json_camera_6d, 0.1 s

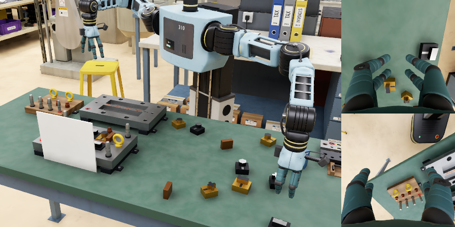R -381 -297 1724, -2 90 44, 62 36 -70, 112, tips 19 -66 131, 19 66 131, -19 66 131, -19 -66 131. L 333 210 1016, -1 90 44, -48 38 -79, 31, tips 19 23 131, 19 -24 131, -19 -24 131, -19 23 131. Base. Camera 717, 1 -90 -44
{"right": {"position": [-0.381, -0.297, 1.724], "rotation": [0.782, -0.264, 0.565, 0.623, 0.356, -0.696], "gripper": 0.112, "thumb": [0.019, -0.066, 0.131], "index": [0.019, 0.066, 0.131], "middle": [-0.019, 0.066, 0.131], "ring": [-0.019, -0.066, 0.131]}, "left": {"position": [0.333, 0.210, 1.016], "rotation": [0.876, 0.222, -0.429, -0.483, 0.383, -0.787], "gripper": 0.031, "thumb": [0.019, 0.023, 0.131], "index": [0.019, -0.024, 0.131], "middle": [-0.019, -0.024, 0.131], "ring": [-0.019, 0.023, 0.131]}, "base": [0.000, 0.000, 0.000]}

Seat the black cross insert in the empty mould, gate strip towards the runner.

{"right": {"position": [-0.381, -0.297, 1.724], "rotation": [0.782, -0.264, 0.565, 0.623, 0.355, -0.697], "gripper": 0.112, "thumb": [0.019, -0.066, 0.131], "index": [0.019, 0.066, 0.131], "middle": [-0.019, 0.066, 0.131], "ring": [-0.019, -0.066, 0.131]}, "left": {"position": [0.334, 0.205, 1.020], "rotation": [0.844, 0.245, -0.476, -0.536, 0.370, -0.759], "gripper": 0.033, "thumb": [0.019, 0.025, 0.131], "index": [0.019, -0.024, 0.131], "middle": [-0.019, -0.024, 0.131], "ring": [-0.019, 0.024, 0.131]}, "base": [0.000, 0.000, 0.000]}
